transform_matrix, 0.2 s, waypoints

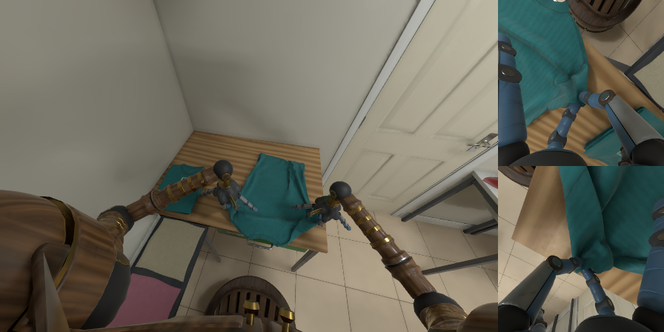R 550 -295 820, 0 -1 -100, 98 -22 0, 3, tips 0 -10 178, 146 0 157, 0 13 179, -143 0 160. L 513 196 896, 0 0 -100, -99 12 0, 1, tips 0 9 178, 144 0 159, 0 -12 178, -146 0 157. Base. Head 11 49. Camera 112 14 1696, 64 12 -76, 18 -98 0
right matrix: 0.220 0.975 -0.003 0.550 0.975 -0.220 -0.010 -0.295 -0.010 -0.001 -1.000 0.820; gripper: 0.003; thumb: 0.000 -0.010 0.178; index: 0.146 0.000 0.157; middle: 0.000 0.013 0.179; ring: -0.143 0.000 0.160
left matrix: -0.125 -0.992 -0.002 0.513 -0.992 0.125 0.001 0.196 -0.001 0.002 -1.000 0.896; gripper: 0.001; thumb: 0.000 0.009 0.178; index: 0.144 0.000 0.159; middle: 0.000 -0.012 0.178; ring: -0.146 0.000 0.157
base: 0.000 0.000 0.000
head: 0.184 0.855

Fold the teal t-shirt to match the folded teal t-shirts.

right matrix: 0.252 0.968 0.001 0.551 0.968 -0.252 -0.007 -0.294 -0.006 0.003 -1.000 0.815; gripper: 0.000; thumb: 0.000 -0.002 0.173; index: 0.145 0.000 0.157; middle: 0.000 0.004 0.174; ring: -0.147 0.000 0.157
left matrix: -0.152 -0.988 0.000 0.511 -0.988 0.152 -0.001 0.161 0.001 0.000 -1.000 0.906; gripper: 0.000; thumb: 0.000 0.001 0.173; index: 0.146 0.000 0.158; middle: 0.000 -0.003 0.173
